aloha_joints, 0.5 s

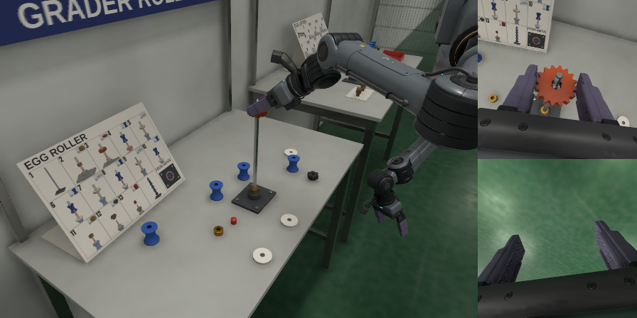R joints -15 -6 -51 76 13 -89 172, 85 62 563, -40 -8 -91, 69 -69 -24, 94. L joints 91 78 -87 129 -52 -31 -57, 542 311 1067, 79 -10 -61, -12 -99 0, 52. Torso joints 386. Base. Camera 273 1124 1450, 31 -78 -55, -93 -37 0
[1.596, 1.359, -1.512, 2.252, -0.903, -0.542, -0.990, 0.56, -0.265, -0.106, -0.893, 1.324, 0.230, -1.558, 2.996, 1.00, 0.386, 0.000, 0.000, 0.000]

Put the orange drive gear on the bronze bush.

[1.370, 1.361, -1.622, 2.199, -0.519, -0.657, -1.251, 0.45, -0.265, -0.105, -0.891, 1.325, 0.230, -1.558, 2.996, 1.00, 0.386, 0.000, 0.000, 0.000]
